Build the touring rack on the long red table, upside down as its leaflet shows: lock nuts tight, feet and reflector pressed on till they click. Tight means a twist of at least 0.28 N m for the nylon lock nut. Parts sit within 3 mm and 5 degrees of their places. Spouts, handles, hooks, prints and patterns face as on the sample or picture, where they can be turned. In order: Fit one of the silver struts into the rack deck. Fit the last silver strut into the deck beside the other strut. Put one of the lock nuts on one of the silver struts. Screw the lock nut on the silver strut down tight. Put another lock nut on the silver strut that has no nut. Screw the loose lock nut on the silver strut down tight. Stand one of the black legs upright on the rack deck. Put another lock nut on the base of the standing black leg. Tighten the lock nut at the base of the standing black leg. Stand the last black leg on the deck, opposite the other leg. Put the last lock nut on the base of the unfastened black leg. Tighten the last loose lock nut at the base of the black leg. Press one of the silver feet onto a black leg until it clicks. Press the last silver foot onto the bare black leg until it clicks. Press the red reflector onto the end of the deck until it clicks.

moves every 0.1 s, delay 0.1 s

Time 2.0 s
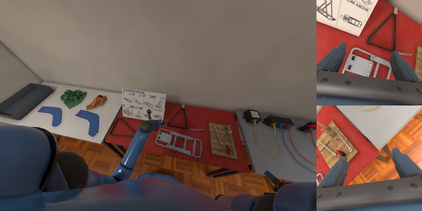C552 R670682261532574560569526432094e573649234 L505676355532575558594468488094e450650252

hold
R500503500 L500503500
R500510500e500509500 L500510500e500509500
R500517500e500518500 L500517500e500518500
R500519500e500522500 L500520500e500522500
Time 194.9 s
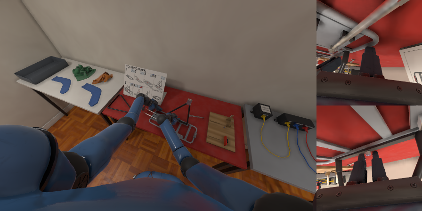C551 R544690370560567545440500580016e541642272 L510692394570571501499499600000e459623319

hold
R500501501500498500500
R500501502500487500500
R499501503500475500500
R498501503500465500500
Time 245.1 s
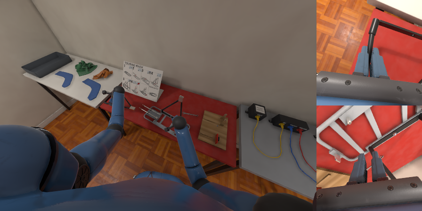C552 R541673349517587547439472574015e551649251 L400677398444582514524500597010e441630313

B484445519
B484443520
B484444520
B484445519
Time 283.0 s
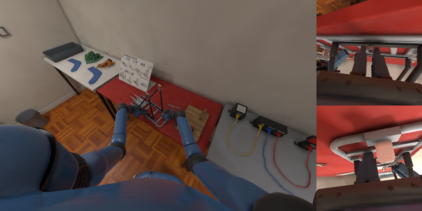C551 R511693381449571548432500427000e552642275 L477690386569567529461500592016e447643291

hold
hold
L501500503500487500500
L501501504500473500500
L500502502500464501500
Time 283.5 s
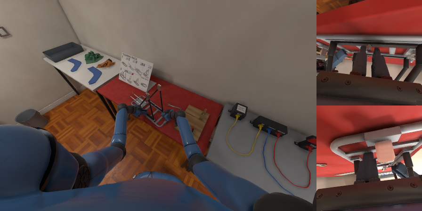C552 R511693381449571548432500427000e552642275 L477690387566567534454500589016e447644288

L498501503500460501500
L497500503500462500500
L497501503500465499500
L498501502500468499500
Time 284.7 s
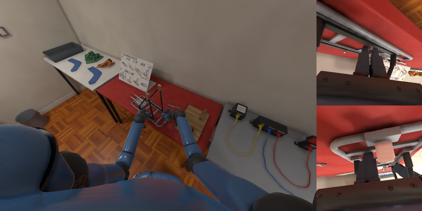C551 R511693381449571548432500427000e552642275 L476690388509567574401500512009e453650267

L501501501500518500500
L502501500499528500500
L502502500499532500500
L502502500500534500500
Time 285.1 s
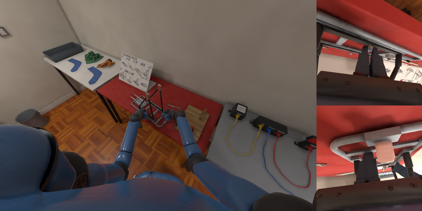C551 R511693381449571548432500427000e552642275 L476690388526567569406500535009e452650268

L502502500500538501500
L502501499500541501500
L501501499500535500500
L500500500501526500510
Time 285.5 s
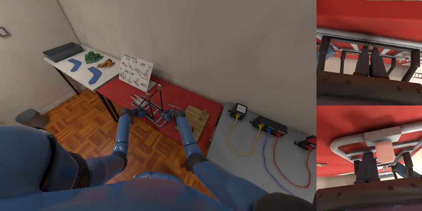C551 R511693381448571548432500427000e552642275 L478690387562567541445501583009e448645286

L500500500501515500507
hold
hold
L500501501500499500500
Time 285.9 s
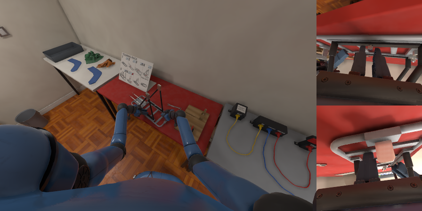C551 R511693381448571548432500427000e552642275 L478690386569566529461500592019e447643290

L500501502499489500500
L499502503499476501500
L499503503500466501500
L498501503500460500500
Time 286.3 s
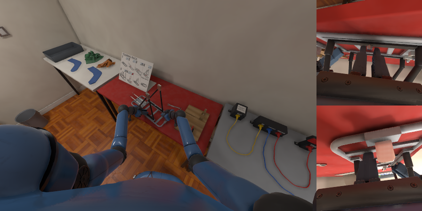C551 R511693381449571548432500427000e552642275 L477690387559567545440500580016e449647279

L497501503500461500500
L497501503500464500500
L498501502500468499500
L498501502501473499500
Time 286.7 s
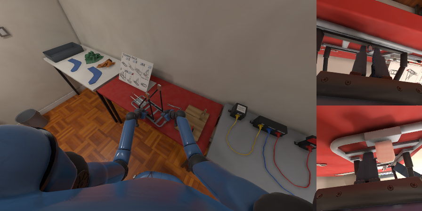C551 R511693381449571548432500427000e552642275 L476690388526567569406500535016e452650268

L498500502500480500484
L499500501500490500500
L500501501500497500500
L499502501
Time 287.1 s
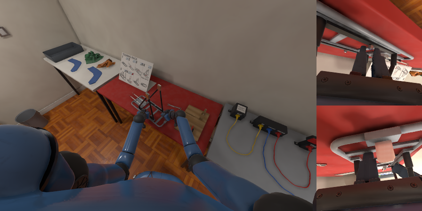C551 R511693381449571548432500427000e552642275 L476689388509567574401500513016e453650267

hold
hold
L500502501499505500500
L501502501499516500500
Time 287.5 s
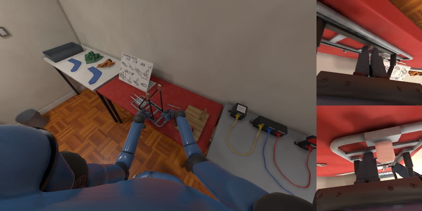C551 R511693381449571548432500427000e552642275 L476690388509567574401500512009e453650267

L502502501499527500500
L502502501500532500500
L502502500500534500500
L502502500500537501500
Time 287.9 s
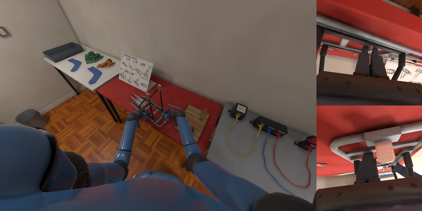C551 R511693381449571548432500427000e552642275 L477690388539567564414501551009e451649272

L502502499500540501500
L501502499500536500500
L501501500500527500500
L500501500500516501500
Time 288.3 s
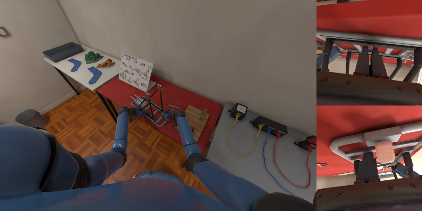C551 R511693381449571548432500427000e552642275 L478690387564566538449501586009e448645285

hold
hold
L499501502500500500510
L499501502500500500507
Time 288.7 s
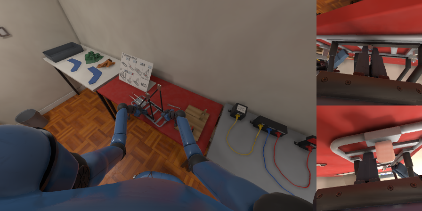C551 R511693381448571548432500427000e552642275 L478690386569566529461500592009e447643291

hold
hold
L500501501
L501501501500490500500
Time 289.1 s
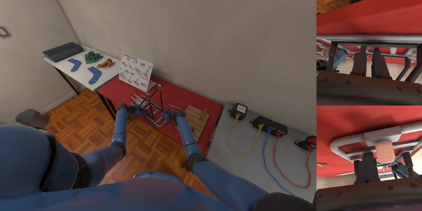C551 R511693381449571548432500427000e552642275 L477690387569566529461500592016e447643291

L500501502500477501500
L499502503499467501500
L498502504499461500500
L498501503500461500500
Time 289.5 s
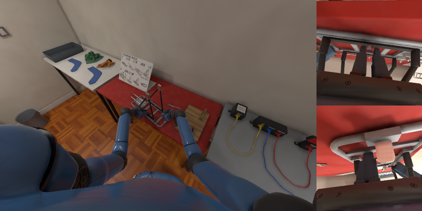C551 R511693381449571548432500427000e552642275 L477690388548568556424500565016e450648276

L498501502501465500500
L498501502501468499500
L497501502500472499500
L498501502500478500484
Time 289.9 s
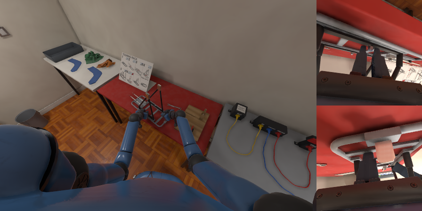C551 R511693381449571548432500427000e552642275 L476690388517567572403500523016e453650267

L499501502500488500500
L499501501
hold
hold
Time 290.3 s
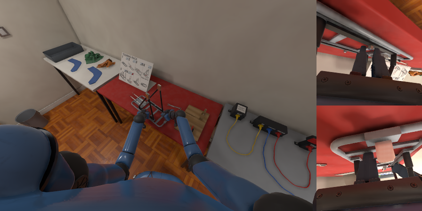C551 R511693381449571548432500427000e552642275 L476690388509566574401500512011e453650267

hold
L500501501499503500500
L501502501499514500500
L502502501500525500500
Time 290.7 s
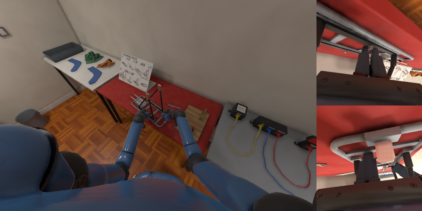C551 R511693381449571548432500427000e552642275 L476690388512567573401500517009e453650267

L502502500500531500500
L502502500500534501500
L502502500500537501500
L502502499500540501500
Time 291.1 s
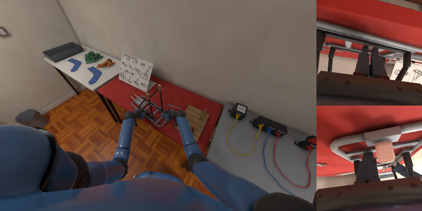C551 R511693381449571548432500427000e552642275 L477690387545567559420500560009e451649271

L502501499500537501500
L501501499500529500510
L500501500500518500507
hold
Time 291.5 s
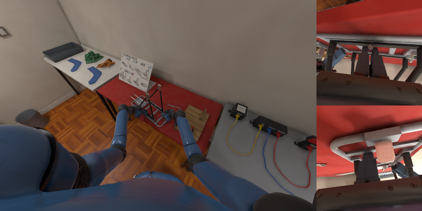C552 R511693381449571548432500427000e552642275 L478690386569566530460501591009e447643290

L499501501500502501500
hold
L500501502500492500500
L500501503500479500500
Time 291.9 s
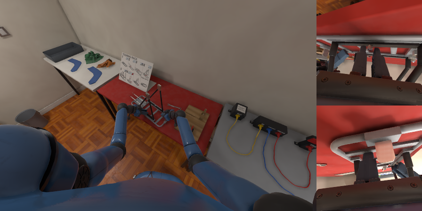C551 R511693381449571548432500427000e552642275 L478690387567566532457500590016e447644289

L500502503499468501500
L498502503499461501500
L498501503500461500500
L497500503501465500500
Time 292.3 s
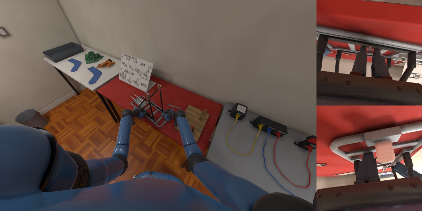C551 R511693382449571548432500427000e552642275 L477690388541568561417500556016e451649272

L497501503501467500500
L498501502500471499500
L499501502500477499484
L498501501500486500500
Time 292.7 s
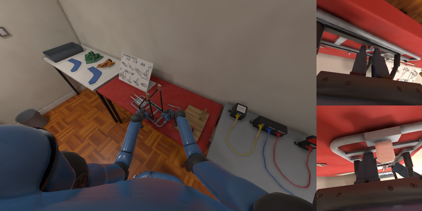C551 R511693381449571548432500427000e552642275 L476690388515567573402500520016e453650267

L499501501
hold
L500501501500501500500
L501502501499511500500
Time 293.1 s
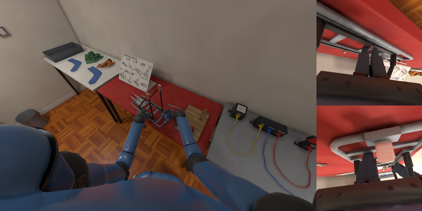C551 R511693381449571548432500427000e552642275 L476690388509566574401500513009e453650267

L501502500499524500500
L502502500499531500500
L502502500499533500500
L502502500500536500500
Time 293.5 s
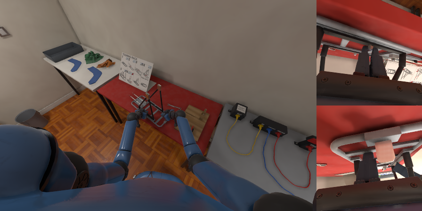C551 R511693381449571548432500427000e552642275 L477690388539567563415500552009e451649271

L502502499500540500500
L501501499500538500500
L501501499500530501500
L500501500500520501500
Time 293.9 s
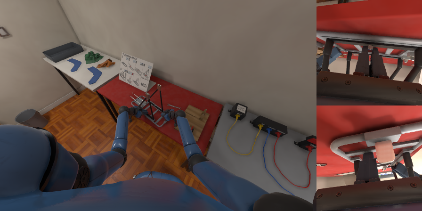C551 R511693381448571548432500427000e552642275 L478690387565566537450500586009e448646284

L499501501500510500500
L499501501
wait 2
L499501501500500501510
L499501501500500501507
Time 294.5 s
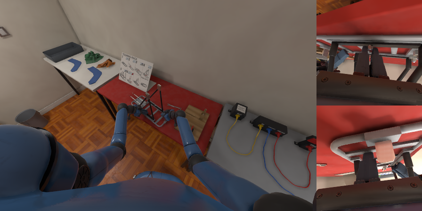C551 R511693381448571548432500427000e552642275 L478690386569566529461500592009e447643291

hold
hold
L500501502499494500500
L500501503499482500500
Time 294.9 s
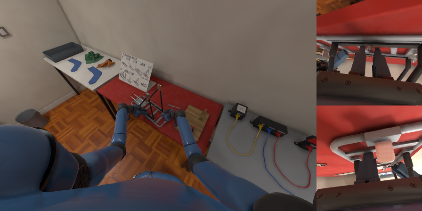C551 R511693381449571548432500427000e552642275 L478690386569567529461500592019e447643291

L500502503500471500500
L499502503500462500500
L498501503500460500500
L497500503500463500500
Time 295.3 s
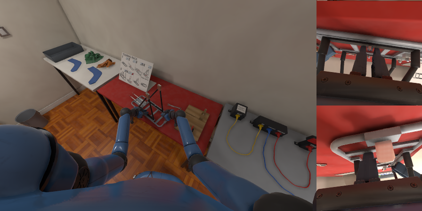C551 R511693381449571548432500427000e552642275 L477690388547567557423500564016e451649273

L497501503500467500500
L498501502500471500500
L498501502500476500484
L498501501500484499500
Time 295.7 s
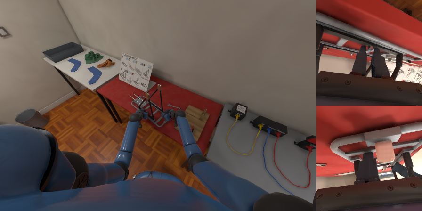C551 R511693381449571548432500427000e552642275 L476690388519567571404500526016e453650267

hold
L501502500500508500500
L502502500499521500500
L502502500499530500500
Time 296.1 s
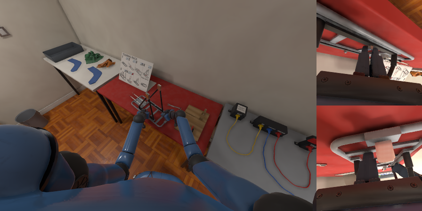C551 R511693381449571548432500427000e552642275 L476690388513567574402500518009e453650267

L502502500499533500500
L502502499499535500500
L502502499500539500500
L502502499500540500500
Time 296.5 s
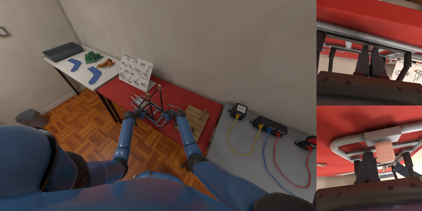C551 R511693381449571548432500427000e552642275 L477690387550567555426500567009e450648278

L501501499500532500500
L500501500500522500510
L499501500500511500507
L499501501
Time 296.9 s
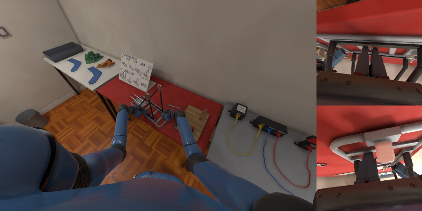C551 R511693381449571548432500427000e552642275 L478690386568566531458500591009e447644289

hold
hold
hold
L500501502500497501500
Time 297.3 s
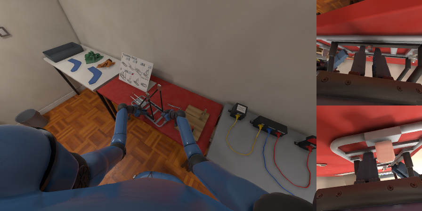C551 R511693381449571548432500427000e552642275 L478690387569566530461500592019e447643291

L500501502499485501500
L499501503499473500500
L498502503500464500500
L498501503500460500500
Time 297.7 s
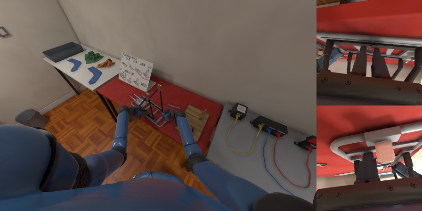C551 R511693381449571548432500427000e552642275 L477690387557567547436500577016e450648278

L498501502500462500500
L498501503500466500500
L498501503500470500500
L498501502501475499500
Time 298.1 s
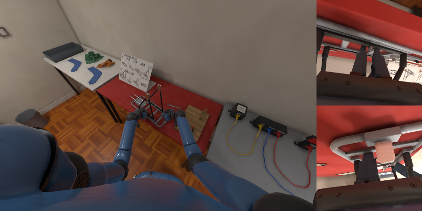C551 R511693382449571548432500427000e552642275 L477690388528567568408500538016e452650269

L498501501501482499484
hold
hold
hold
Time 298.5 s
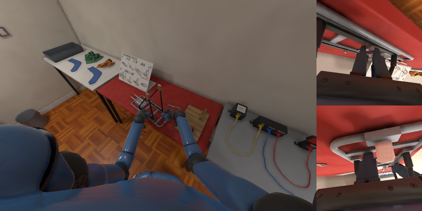C551 R511693381449571548432500427000e552642275 L476690388510566574401500513013e453650267

hold
hold
L500501501499507500500
L501502501499519500500
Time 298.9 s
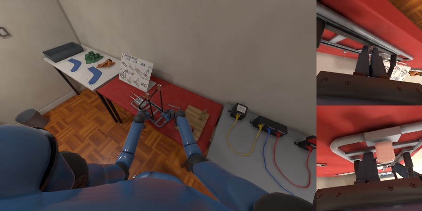C551 R511693381449571548432500427000e552642275 L476690388512567574401500517009e453650267

L502502501499528500500
L502502500500532501500
L502502500500535501500
L502502500500538501500
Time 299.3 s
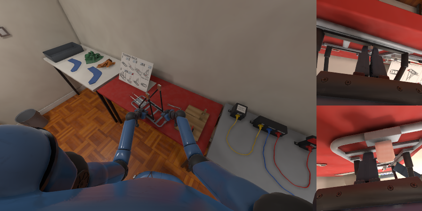C551 R511693381449571548432500427000e552642275 L477690388540567563415500553009e452649270

L502502499500540500500
L501501499500534500500
L500501500500525500500
L500500501500514500500
